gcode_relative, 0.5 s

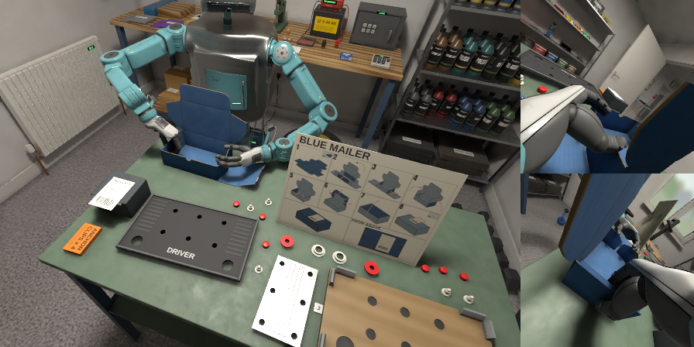R 567 -70 856, 0 0 -100, 13 99 0, 12, tips 15 34 123, 21 60 125, 4 62 124. L 566 137 893, -7 -99 -12, -99 8 -8, 55, tips 19 -13 125, 21 -81 125, 8 -85 125. Base. Camera 1263 419 1540, -70 -14 -70, -26 96 6

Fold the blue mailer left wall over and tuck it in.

T1 G91 G1 X-1.4 Y-6.5 Z3.3 A11.8 B-1.4 C0.1 S0.0
T1 M100 (thumb) 2.1 16.6 -7.1
T1 M100 (index) -1.2 -12.9 -4.7
T1 M100 (middle) 0.0 -7.3 -2.1
T2 G91 G1 X0.0 Y0.0 Z0.0 A0.0 B0.0 C0.0 S53.5
